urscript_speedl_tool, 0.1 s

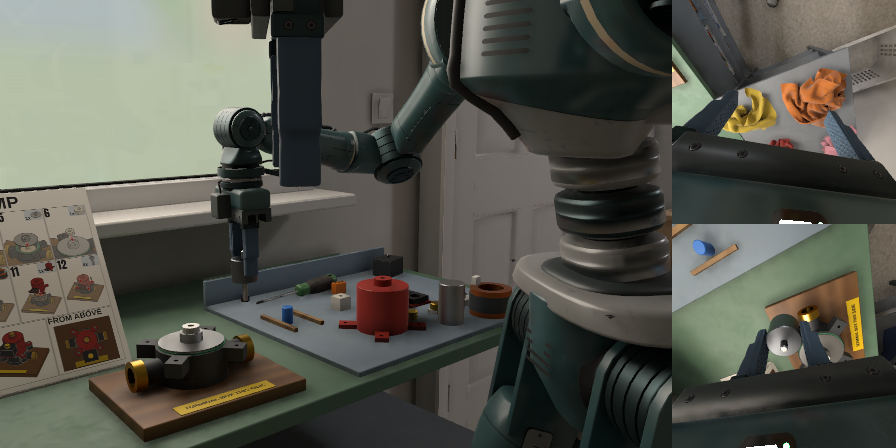R -141 237 998, 1 100 1, 50 0 -87, 39. L -26 28 401, 0 100 0, 12 0 -99, 110. Base. Camera 393, 0 17 99, 100 0 0

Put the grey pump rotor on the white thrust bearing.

speedl(in_tool([-0.192, 0.104, -0.015, 0.00, 0.00, 0.00]), a=5) # right
rq_move(176) # right
speedl(in_tool([0.000, 0.000, 0.000, 0.00, 0.00, 0.00]), a=5) # left
rq_move(0) # left
set_base([0.000, 0.000, 0.00])
